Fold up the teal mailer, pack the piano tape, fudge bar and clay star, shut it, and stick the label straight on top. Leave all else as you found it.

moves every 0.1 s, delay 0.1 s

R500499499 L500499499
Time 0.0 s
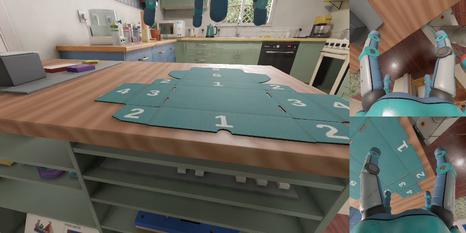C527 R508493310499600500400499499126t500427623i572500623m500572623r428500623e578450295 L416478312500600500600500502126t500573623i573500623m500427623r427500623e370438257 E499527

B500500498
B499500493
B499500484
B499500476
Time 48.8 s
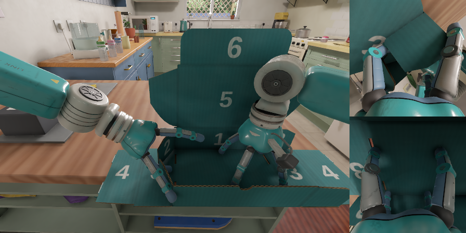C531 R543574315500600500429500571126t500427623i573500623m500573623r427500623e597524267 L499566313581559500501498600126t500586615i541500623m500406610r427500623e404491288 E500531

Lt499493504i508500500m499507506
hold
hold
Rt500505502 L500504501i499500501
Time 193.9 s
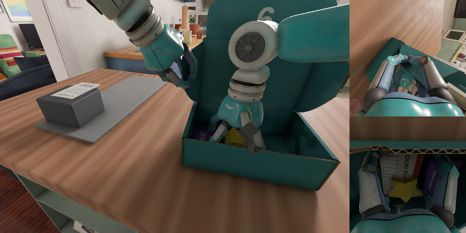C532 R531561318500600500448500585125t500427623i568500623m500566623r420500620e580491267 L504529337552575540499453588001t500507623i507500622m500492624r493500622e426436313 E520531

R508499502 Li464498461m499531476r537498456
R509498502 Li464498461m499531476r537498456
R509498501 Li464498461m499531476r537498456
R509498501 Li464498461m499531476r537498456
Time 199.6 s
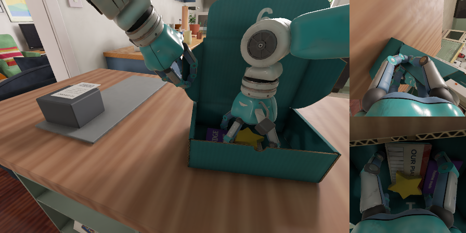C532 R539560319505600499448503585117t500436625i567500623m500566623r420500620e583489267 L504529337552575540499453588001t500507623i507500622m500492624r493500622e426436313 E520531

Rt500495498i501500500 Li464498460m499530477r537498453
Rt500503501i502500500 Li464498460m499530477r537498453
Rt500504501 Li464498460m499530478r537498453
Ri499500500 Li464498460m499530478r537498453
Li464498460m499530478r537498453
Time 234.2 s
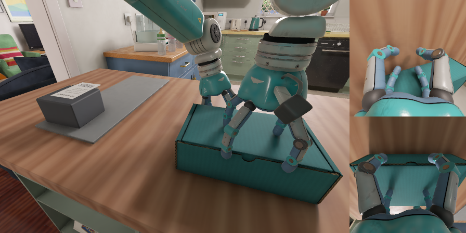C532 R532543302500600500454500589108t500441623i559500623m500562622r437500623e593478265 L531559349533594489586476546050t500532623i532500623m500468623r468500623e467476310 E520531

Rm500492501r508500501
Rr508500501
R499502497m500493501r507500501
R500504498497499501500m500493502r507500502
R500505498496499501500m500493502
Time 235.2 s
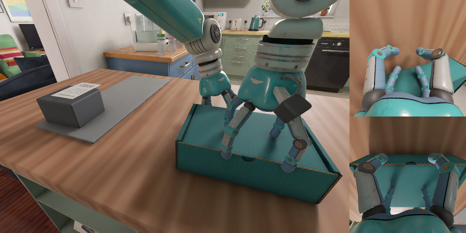C532 R532544302499600499454500589103t500441623i559500623m500557623r443500623e593478265 L531559349533594489586476546050t500532623i532500623m500468623r468500623e467476311 E520531

R500486498m500495500 L501476504t500488500i489500500m500512500r512500500
R504472501498500502500t500505501i494500501r505500500 L498460507501499502500t500488500i489500500m500512500r512500500
R512464505501500505500i494500501m500496500r505500500 L489452507501498506500t500495500i490500500m500510500r506500500
R520464509503500509500t500502500i494500500m500495500r505500500 L479451506502497511500t500496500i495500500m500505500r506500500
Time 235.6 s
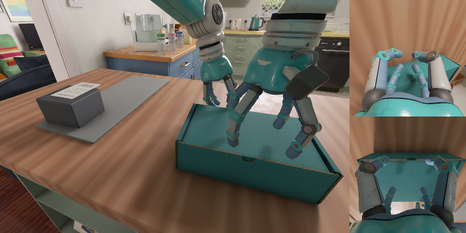C532 R533536302497600498454501589093t500446623i553500623m500553623r449500623e594476264 L531548351530595490586477546028t500520623i522500623m500479623r479500623e466470311 E520531

R525466512504500511500t500502500r505500500e528488484 L470452506502496515500t500499499i499500499m500502499r502500499
R526467513504500511500t500503500i495500500m500495500r505500500e527489482 L464455507503495517500t500491497i490500496m500511495r512500495e489463498
R526467513504500511500t500504500i495500500m500495500r505500500e525491482 L458460507504494519500t500498499i497500499m500503499r503500499e488469498
R526468514505500511500t500504500i495500500m500495500r505500500 L453466506503493521500t500494498i490500496m500510496r510500496e489476498
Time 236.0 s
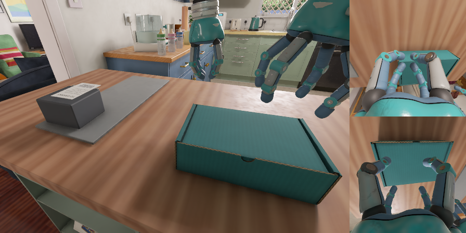C532 R545519309479598504455486588083t500450623i546500623m500546623r455500623e609469256 L514526355505600496585498553013t500514621i514500621m500487621r487500621e461448311 E520531

R527467514505501511500t500504500i495500500m500495500r505500500 L451470506504493523500t500503501i503500502m500496502r496500502e489482499
R527468513504501512500t500504500i495500500m500495500r505500500 L450475506504493524500e490488499
R526468514504500512500t500504500i495500500m500495500r505500500 L449477507504492524500t500503502m500494503e491492500
R522473512504500509500t500505500i495500500m500495500r505500500 L447479508504492524500t500501501e492496502
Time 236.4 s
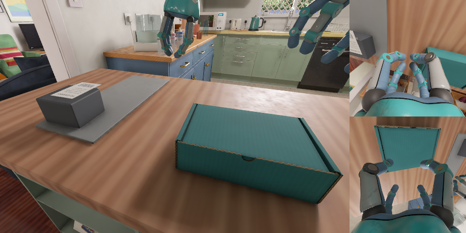C532 R557506315462592511459473587072t500455623i541500623m500541623r461500623e616467249 L491515358471596500574522563018t500516622i516500623m500485622r484500622e456442311 E520531

R512485506503500505500t500505500i495500500m500495500r505500500 L446483509504492525500e494501502
Rt500505500i495500500m500495500r505500500 L446487511504492526500
Rt500505500i495500500m500495500r505500500 L446491512505492527500e500512504
Rt500505500i495500500m500495500r505500500 L446493513505492528500e499518506
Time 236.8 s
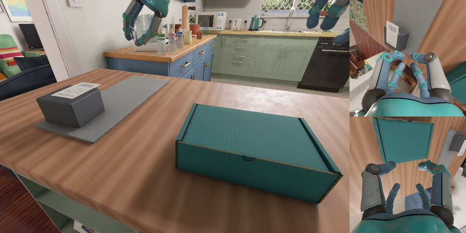C532 R560502317458590513460469586062t500460623i536500623m500536623r466500623e617467248 L469509362441581500556541572019t500517623i517500623m500484623r483500623e454442311 E520531

Rt500506500i495500500m500494500r505500500 L444495514505491528500
Rt500506500i495500500m500494500r505500500 L453497512504492523500
Rt500506500i495500500m500494500r505500500 L476498506502496512500
Rt500506500i495500500m500494500r505500500
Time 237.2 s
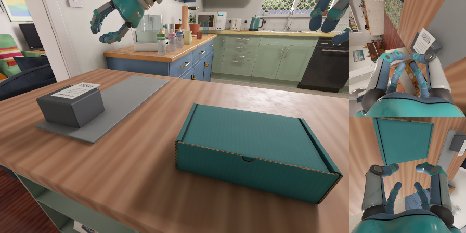C532 R560502317458590513460469586048t500468623i530500623m500529623r472500623e617467248 L448507367417555495529552580020t500517623i517500623m500484623r483500623e454451314 E520531

R500498498t500506500i495500500m500494500r505500500 L500498498
Rt500506500i495500500m500494500r505500500
Rt500506500i495500500m500494500r505500500
Rt500506500i495500500m500494500r506500500
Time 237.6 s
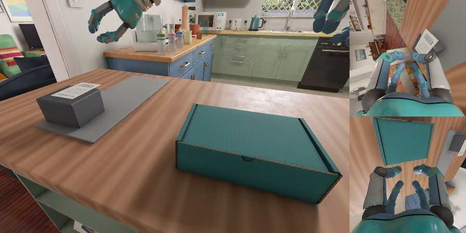C532 R560502317458590513460469586032t500476623i524500623m500522624r478500623e618467248 L447507367416554495529552580020t500517623i517500623m500484623r483500623e454451314 E520531

Rt500506500i495500500m500494500r506500500
Rt500506500i495500500m500494500r506500500
Rt500506500i495500500m500494500r506500500
Rt500506500i495500500m500494500r506500500
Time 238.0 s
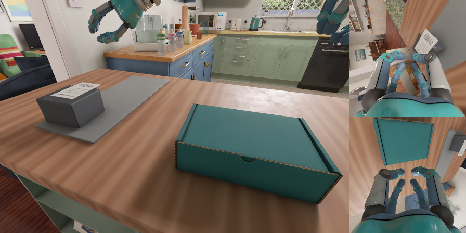C532 R560502317458590513460469586020t500483624i519500623m500516624r484500624e617467248 L447507367416554495529552580020t500517623i517500623m500484623r483500623e454451314 E520531

Rt500506500i495500500m500494500r506500500
Rt500506500i495500500m500493500r506500500
Rt500506499i494500499m500493499r506500499
Rt500506499i494500499m500493499r507500499
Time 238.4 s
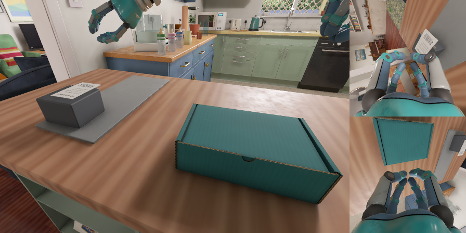C532 R560502317458590513460469586006t500490624i513500623m500509624r490500624e617467248 L447507367416554495529552580020t500517623i517500623m500484623r483500623e454451314 E520531

Rt500505500i495500500r506500499
R500502499t500505500i495500500e499510502 L500502499e500506501
R499509499i495500500e498523503 L500509499500500501500e497514502
R500517499i493500499e497532503 L500516500e496521503
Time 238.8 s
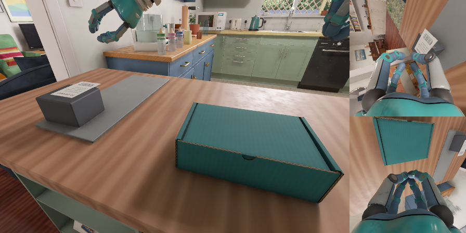C532 R560502317458590513460469586000t500494625i509500624m500507625r492500625e617470249 L447507367416554495529552580020t500517623i517500623m500484623r483500623e453452315 E520531

R499520500t500506497i493500497m500491496r509500496e498533503 L499520500500500500500e496522504
R499521499t500507496i493500495r510500495e498532503 L499521499e496523503
R499519499i494500496e498530503 L499520499e496523503
R500519499i493500496m500491495e498528503 L500519499e496522503
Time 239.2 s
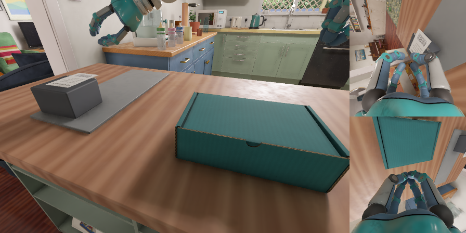C532 R560504317458590513460469586000t500494624i508500624m500506625r492500625e617473249 L447508367416554495529552580020t500517623i517500623m500484623r483500623e452452316 E520531

R500517499r510500495e499525502 L500517499e497519502
R500516499e499524502 L499516499e497518502
R499516499e499524503 L499516499e497519502
R499518499r509500495e498527503 L500518499e497521503
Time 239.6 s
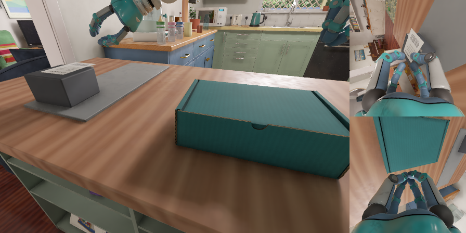C532 R560504317458590513460469586000t500494624i508500624m500506625r493500625e616478250 L447509367416554495529553580020t500517623i517500623m500484623r483500623e450454317 E520531

R499518499e498526503 L500518499e497520503
R500516499e499524503 L500516499e496518503
R500513499t500506496m500492495e499524503 L499512499e495517503
R500508499t500505497e498521504 L499507499e494514502
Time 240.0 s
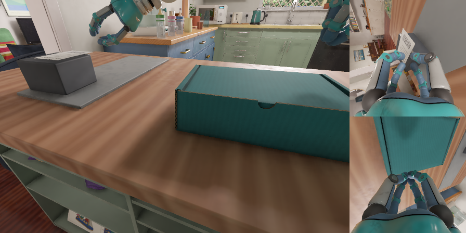C532 R560503317458590513460469586000t500494624i508500624m500506624r493500625e615481251 L447508367416554495529552580020t500517623i517500623m500484623r483500623e448454318 E520531

Rr508500496e498512503 Le496507502
Rm500492496
R499498498t500505497
hold
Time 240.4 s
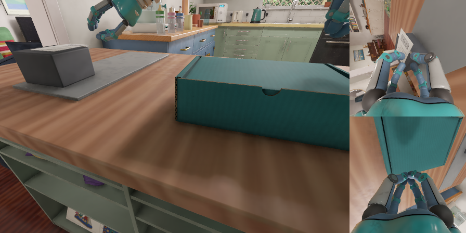C532 R560501317458590513460469586000t500494624i508500624m500506624r493500625e615481252 L447506367416554495529552580020t500517623i517500623m500484623r483500623e447453318 E520531

Rm500492496
Ri494500497 L499503501500500502500t500503500i503500500m500497500r497500500
Rm500493496 L494512504498500508500
Rr507500496 L490519508496499513500
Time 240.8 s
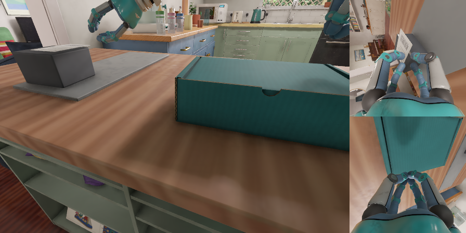C532 R560501317458590513460469586000t500494624i508500624m500506624r493500625e615482252 L447507368414551495527553580022t500518623i518500623m500482623r482500623e448454318 E520531

Rt500505497 L487517508496499512500
L485511506498500508500m500499500
L483504504
L483501503
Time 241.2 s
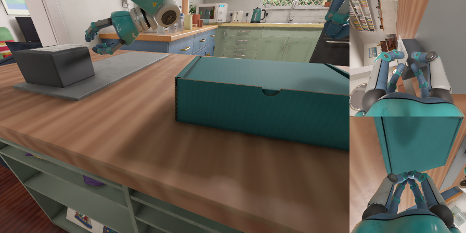C532 R560501317458590513460469586000t500494624i508500624m500506624r492500624e615482252 L441514371408538492518561577025t500519623i520500623m500481623r481500623e454467318 E520531

L483499504
L485499503
Rt500504497 L491499501
Rr507500496
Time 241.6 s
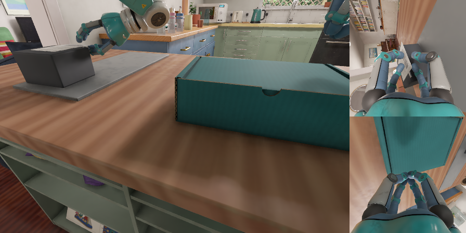C532 R560501317458590513460469586000t500494623i508500624m500506624r492500624e615482252 L434514373408538492518561577026t500519623i520500623m500480623r481500623e449466319 E520531

hold
hold
Rm500494496r506500497 Lt500495500i496500500m500505500r504500500
hold
Lt500495500i495500500m500505500r504500500
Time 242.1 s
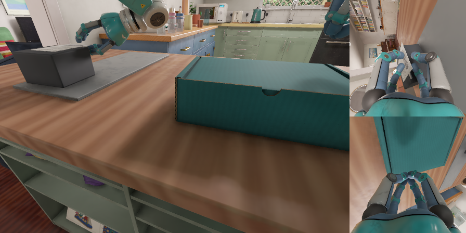C532 R560501317458590513460469586000t500494623i508500624m500506624r492500624e615482252 L434514373408538492518561577021t500517623i518500623m500482623r482500623e448466319 E520531

Lt500495500i495500500m500505500r505500500
Lt500495500i495500500m500505500
Ri494500497 Lt500495500i495500500m500505500r505500500
Lt500495500i495500500m500506500r505500500
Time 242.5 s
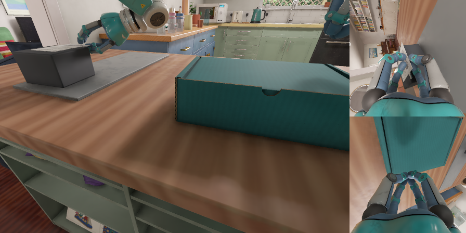C532 R560501317458590513460469586000t500494623i508500624m500506624r492500624e615482252 L434514373408538492518561577010t500511623i513500623m500488623r487500623e448466319 E520531

Lt500495500i495500500m500506500r505500500
Lt500495500i495500500m500506500r505500500
Lt500498500i494500500m500501499r506500500
Li494500499r507500499
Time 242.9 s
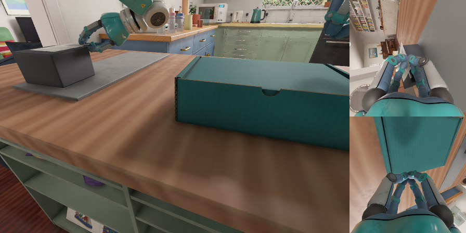C532 R560501317458590513460469586000t500494623i508500624m500506624r492500624e615482252 L434514373408538492518561577004t500508625i508500624m500491625r491500624e449466319 E520531

Lt500494497i495500497m500508496r506500497
Lt500490494i491500493m500514493r510500493
Lt500487492i486500490m500518490r515500490
Rr505500497 Li487500492
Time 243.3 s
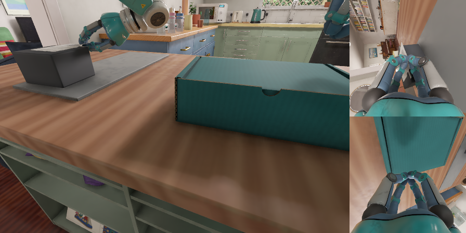C532 R560501317458590513460469586000t500494623i508500624m500506624r492500624e615482252 L434514373408538492518561577002t500507624i506500623m500492624r492500624e449466319 E520531

Rm500494497 Li488500493m500517491
Rt500504498 L499499498r514500492
Lt500489494
Ri495500497
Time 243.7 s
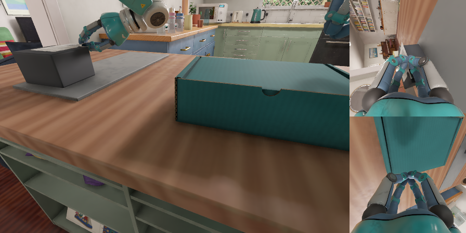C532 R560501317458590513460469586000t500494623i508500624m500506624r492500624e615482252 L434514373408538492518561577001t500507624i506500623m500492624r493500623e448466319 E520531

Rt500503497
L499497498
L499491498
L499482497
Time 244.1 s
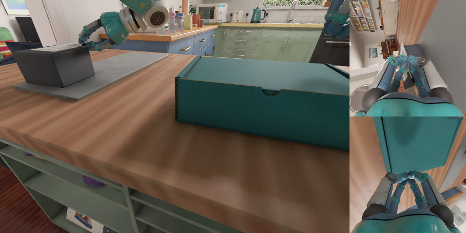C532 R560501317458590513460469586000t500493622i508500623m500506624r492500624e615482252 L434513372408538492518561577001t500507624i506500623m500493624r493500623e448464319 E520531

Rm500495496 L500473497m500515491r513500492
Rr505500497 L502467496t500491495i489500494m500514492r511500493
Rt500499500i496500500m500501500r499500500 L503463496t500492496i491500495m500512493r510500494
Rr499500500 L502467496e500477497
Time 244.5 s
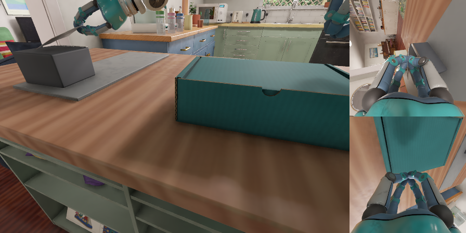C532 R560501317458590513460469586001t500493622i508500624m500507623r492500624e615482252 L435500371408538492518561577000t500507624i506500623m500493624r493500623e446455319 E520531

L501481497e504487498
Rm500499500r501500500
Rt500500499 L500498500
Rt500500499m500498499r503500500
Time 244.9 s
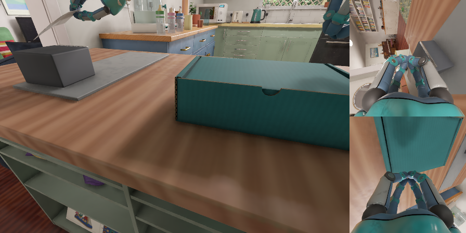C532 R560501317458590513460469586004t500491622i507500625m500509624r491500624e615482252 L435495371408538492518561577001t500507624i506500623m500493624r493500623e446451318 E520531

Rt500503496i485500491m500490492r511500492 L502497498500503500500
Rt500513488i472500477m500476479r524500479 L510493495500514498500
Rt500513489i473500478m500478480 L517489492500524496500
Rt500505497i484500489m500488491r512500492 L520487489500530495500i489500494m500513493
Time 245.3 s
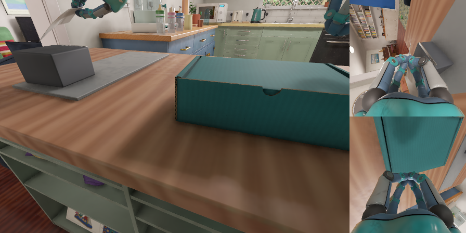C532 R560501317458590513460469586000t500494618i504500622m500506620r495500620e615481252 L439493370409540510534560572001t500507624i506500623m500493624r493500623e443441316 E520531

Rt500497501i494500496m500498498r502500499 L522487488499532495500
Rt500496502i497500498m500501500r499500500 L523488488499532495500i488500493m500514492r512500493
L525489488499532495500t500490495i487500492m500516491r513500492
L526490486499533495500t500490494i486500491m500516490r514500491
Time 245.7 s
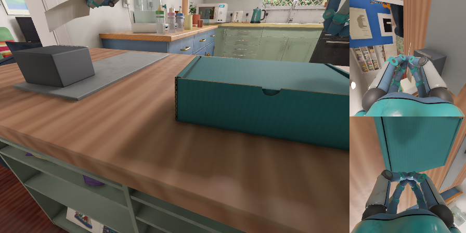C532 R560501317458590513460469586006t500490620i505500623m500509621r493500621e615481252 L448489367424546546565557550001t500507624i506500623m500493624r493500623e436429311 E520531

Rt500503499i491500495m500493496r506500497 L528492485499533496500t500491495i488500492m500514492r512500493
Rt500513492i477500483m500479485r520500486 L531494484500532496500t500492496i489500494m500513493r511500494
Rt500517488i472500475m500474478r525500479 L534495483500532496500
Rt500509494i481500485m500483488r516500489 L536496482500532496500t500493496i490500494m500512493r510500494e485490491
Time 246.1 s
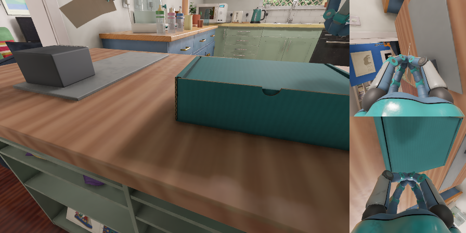C532 R560501317458590513460469586001t500493619i504500622m500507620r495500620e615482252 L463486361458550576584553512000t500507624i506500623m500493624r493500623e427421306 E520531

Rt500501499i490500494m500493496r507500497 L537497481500533497500t500492496i488500493m500514492r511500493e486493493
Rt500496502i499500499m500501501r499500501 L536498481500533497500t500493496i489500493m500512493r510500494e484497496
Rr499500501 L536498481500533496500e482501497
Rt500498501 L537499480500532495500e482504499
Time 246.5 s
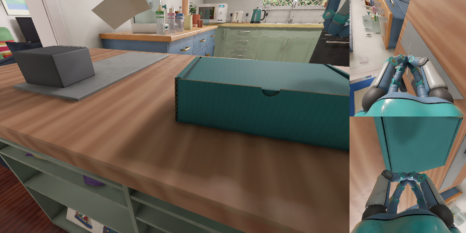C532 R560501317458590513460469586006t500490620i505500622m500509621r493500621e615482252 L480486354502551586582549469001t500507624i506500623m500493624r493500623e420418303 E520531

Rt500502498i492500495m500494496r506500497 L538500477500532495500e482508502
Rt500513491i478500483m500481485r520500485 L537502472501532493500t500492496i488500493m500514492r511500493e484512505
Rt500521484i469500469m500471472r530500472 L536504469501531491500t500491495i487500492m500515491r513500492e486516507
Rt500516489i473500475m500476479r525500478 L530504471501526492500i485500491m500516491r514500492e489519509
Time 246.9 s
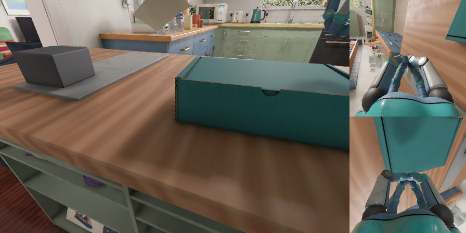C532 R560501317458590513460469586000t500493617i503500621m500507618r495500620e615482252 L500487341551547572559542431000t500507624i506500623m500493624r493500623e412423305 E520531

Rt500508495i481500486m500484489r516500488 L523504476501520493500e490521511
Rt500501499i490500494m500493496r507500495 L520504478500517493500t500492496i487500492m500514492r512500493e491525512
Rt500495502i499500500m500502501r498500501 L520504478500516494500t500493496i489500493m500512493r510500494e486543517
Rt500495502i499500500m500502501r498500501 L520504477501516494500e482560520
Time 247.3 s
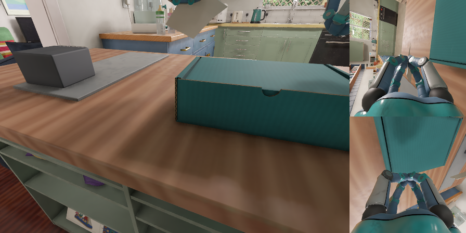C532 R560501317458590513460469586003t500492618i504500621m500508619r494500620e615482252 L509489332571541557544538418000t500507624i506500623m500493624r493500623e409430308 E520531

Ri499500500m500501501 L519504479501516493500m500513493r511500494e484565517
Rt500503498i492500495m500494496r506500496 L519503478501517493500t500492496i487500492m500514492r512500493e489562512
Rt500515492i479500483m500480485r521500485e500499500 L523504474501519492500t500493496e497560509
Rt500522484i469500468m500470472r530500472 L530506467501524490500t500494497i489500493m500512493r510500494e505561507
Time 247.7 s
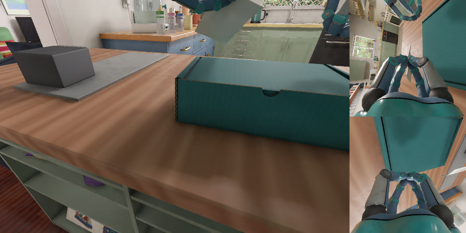C532 R560502317458590513460469586003t500491618i503500621m500508618r494500619e615482252 L520492320588532534522536409001t500507624i506500623m500493624r493500623e403462316 E520531

Rt500516489i474500476m500476480r525500479 L530507469501524490500t500493496i488500492m500514492r512500493e510551505
Rt500508494i482500485m500484488r517500487 L517503482501514494500t500493497i488500493m500513493r511500494e506527502
Rt500502499i490500494m500492496r508500495
Rt500496502i500500501m500501501r498500501
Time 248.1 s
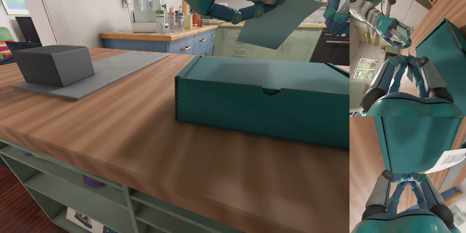C532 R560501317458590513460469586002t500492618i503500621m500508618r495500619e615481252 L529493311596523514505536407001t500507624i506500623m500493624r493500623e406475317 E520531

Rt500495502i501500501m500502502r497500502
Rr498500501
Rt500502499i495500497m500495498r504500498
Rt500514492i481500484m500481486r519500486
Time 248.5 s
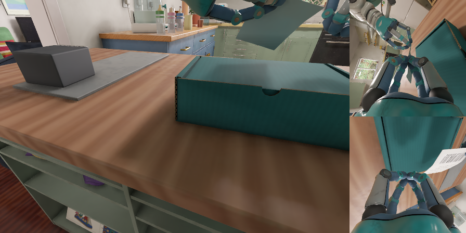C532 R560501317458590513460469586009t500488619i505500622m500510620r492500621e615481252 L529494311596523514505535407001t500507624i506500623m500493624r493500623e406475317 E520531

Rt500523485i471500470m500471473r529500473 L500498499
Rt500518488i474500474m500475477r526500477
Rt500510494i481500485m500483487r518500487
Rt500504497i490500493m500491494r509500494
Rt500497501i499500500m500500501r500500501
Rt500496502i502500502m500502502r497500502
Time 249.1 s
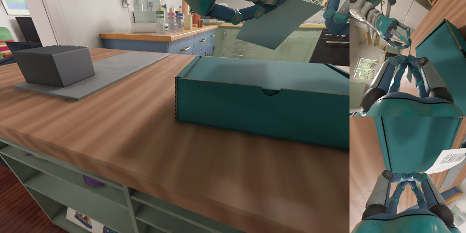C532 R560501317458590513460469586004t500491618i504500621m500508619r494500619e615481252 L529493311596523514505535407001t500507624i506500623m500493624r493500623e407475317 E520531

hold
hold
Rt500510494i485500489m500485490r515500490
Rt500520487i473500475m500474477r528500477
Rt500522484i471500469m500471472r530500472
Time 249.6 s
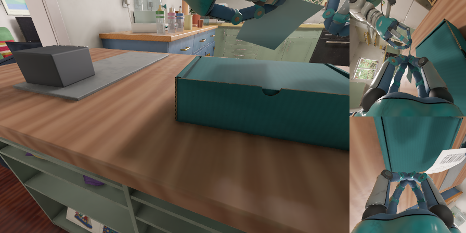C532 R560501317458590513460469586002t500492618i504500621m500508619r495500619e615481252 L529493311596523514505535407001t500507624i506500623m500493624r493500623e407475317 E520531

Rt500514490i478500480m500479482r522500482
Rt500507495i486500490m500487491r514500491
Rt500501499i495500497m500495497r505500497
Rt500496502i502500502m500503502r497500502
Rm500502502
hold
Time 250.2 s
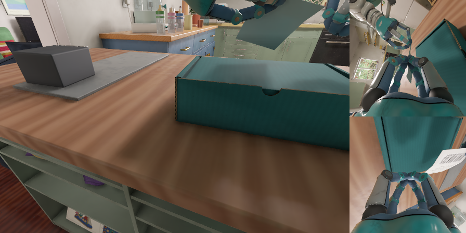C532 R560501317458590513460469586008t500489620i507500622m500510620r492500621e615481252 L529493311596523514505535407001t500507624i506500623m500493624r493500623e407475317 E520531

Rt500506498i492500495m500492496r508500496
Rt500516491i477500482m500477484r522500484
Rt500523483i469500468m500469471r531500471
Rt500515489i476500479m500477481r523500481
Rt500508494i484500489m500486490r514500490
Rt500502499i493500497m500494497r505500497
Rt500496502i501500502m500502502r498500502
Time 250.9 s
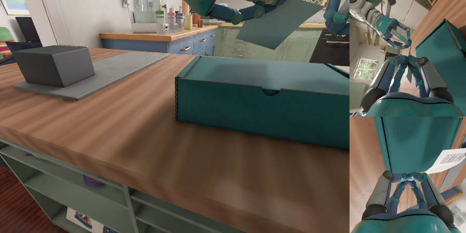C532 R560501317458590513460469586002t500492619i505500621m500507619r495500620e615481252 L529493311596523514505535407001t500507624i506500623m500493624r493500623e407475317 E520531

Rt500497501i501500501
hold
Rt500506496i490500493m500491494r509500494
Rt500517489i477500480m500478481r522500481
Rt500522483i470500469m500471471r529500471
